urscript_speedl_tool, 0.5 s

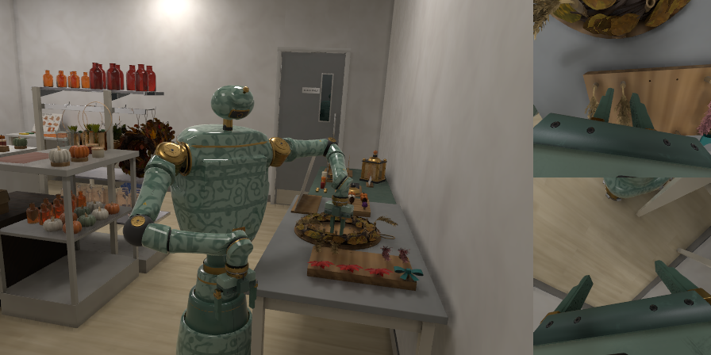R -66 654 1068, 0 100 0, 79 0 61, 110. L 320 564 1550, -2 100 -1, 87 1 -48, 30. Base. Camera 683, 1 22 98, 100 -4 0

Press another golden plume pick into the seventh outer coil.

speedl(in_tool([0.000, 0.000, 0.000, 0.00, 0.00, 0.00]), a=5) # right
rq_move(0) # right
speedl(in_tool([-0.008, 0.005, 0.035, -0.01, 0.01, -0.04]), a=5) # left
rq_move(186) # left
set_base([0.000, 0.000, 0.000])
